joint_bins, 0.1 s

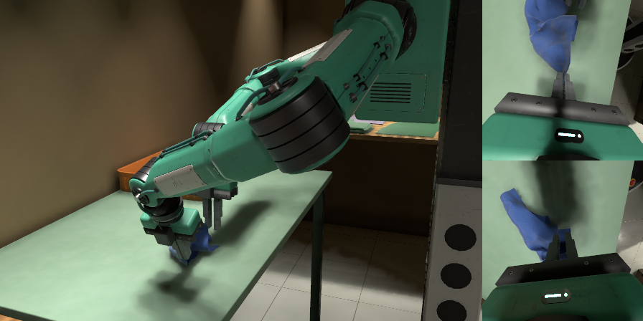R joints 66 -16 -102 72 -111 79 3, 424 244 58, 1 0 -100, -100 1 -1, 13. L joints 14 74 -44 106 94 -57 -75, 424 389 49, 1 -46 -89, -100 0 -1, 2. Torso joints 743. Base. Camera -27 1189 489, 36 -90 -26, -93 -37 -1

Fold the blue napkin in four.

126 125 125 124 125 126 129 22 128 128 128 128 128 128 128 8 128 128 128 128
